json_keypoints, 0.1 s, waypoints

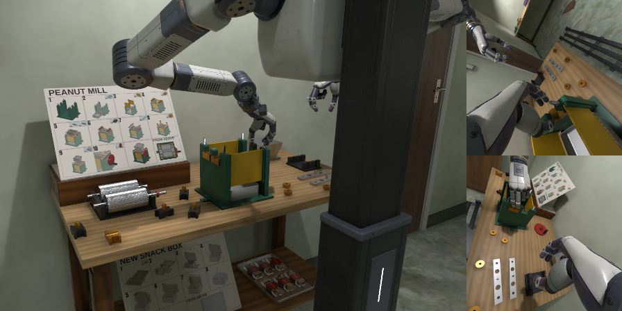R 406 -389 1048, 0 0 -100, 58 82 1, 39, tips 15 20 124, 23 73 125, 6 73 125, -10 41 66, -22 39 59. L 385 -83 963, 34 -2 -94, 4 100 0, 39, tips 15 -19 125, 24 -74 126, 6 -73 125, -10 -41 61, -21 -40 56. Base. Camera -586 644 1261, 81 -52 -28, -54 -84 1
{"right": {"points": [405.5, -389.3, 1168.0, 389.2, -412.8, 1047.8, 422.9, -364.9, 1048.2], "thumb": [15.1, 19.8, 124.2], "index": [23.4, 73.2, 125.2], "middle": [6.2, 73.4, 125.3], "ring": [-10.1, 40.5, 66.3], "little": [-21.8, 39.4, 59.2]}, "left": {"points": [344.2, -81.1, 1075.8, 385.7, -53.4, 962.7, 383.5, -112.7, 962.9], "thumb": [15.2, -19.4, 124.9], "index": [23.7, -73.9, 125.8], "middle": [6.2, -73.5, 125.3], "ring": [-10.2, -41.4, 61.3], "little": [-21.5, -39.7, 55.7]}, "base": [0.0, 0.0, 0.000]}

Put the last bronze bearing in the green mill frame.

{"right": {"points": [406.2, -390.1, 1167.4, 389.9, -413.6, 1047.3, 423.6, -365.8, 1047.6], "thumb": [14.4, 20.3, 124.0], "ring": [-10.2, 40.7, 65.9], "little": [-21.5, 39.4, 59.2]}, "left": {"points": [345.0, -81.8, 1090.7, 386.3, -54.2, 977.6, 384.1, -112.9, 977.8], "index": [23.7, -73.2, 124.9], "middle": [6.2, -74.1, 125.3], "ring": [-10.2, -41.2, 63.2], "little": [-21.5, -39.7, 58.4]}, "base": [-0.1, 0.0, 0.000]}
